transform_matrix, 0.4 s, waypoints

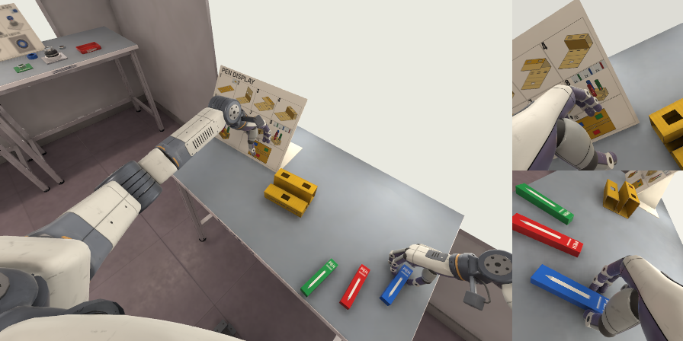R 447 -315 866, -13 10 -99, 55 84 1, 30, tips 15 24 124, 24 65 125, 7 74 125, -10 40 67, -21 39 59. L 716 186 993, -6 -18 -98, -95 31 0, 64, tips 15 -7 124, 23 -86 125, 6 -86 125, -10 -40 66, -21 -40 59. Camera 124 23 1558, 63 19 -75, 29 -96 0
right matrix: -0.828 0.545 -0.132 0.447 0.537 0.838 0.095 -0.315 0.162 0.008 -0.987 0.866; gripper: 0.030; thumb: 0.015 0.024 0.124; index: 0.024 0.065 0.125; middle: 0.007 0.074 0.125; ring: -0.010 0.040 0.067; little: -0.021 0.039 0.059
left matrix: -0.308 -0.950 -0.057 0.716 -0.933 0.313 -0.175 0.186 0.184 -0.001 -0.983 0.993; gripper: 0.064; thumb: 0.015 -0.007 0.124; index: 0.023 -0.086 0.125; middle: 0.006 -0.086 0.125; ring: -0.010 -0.040 0.066; little: -0.021 -0.040 0.059

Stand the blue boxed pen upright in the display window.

right matrix: -0.827 0.545 -0.139 0.446 0.537 0.838 0.092 -0.316 0.166 0.001 -0.986 0.864; gripper: 0.019; thumb: 0.015 0.036 0.121; index: 0.023 0.059 0.124; middle: 0.006 0.068 0.124; ring: -0.010 0.040 0.065; little: -0.021 0.039 0.058
left matrix: -0.308 -0.950 -0.057 0.717 -0.933 0.313 -0.175 0.185 0.184 -0.001 -0.983 0.992; gripper: 0.065; middle: 0.006 -0.087 0.125
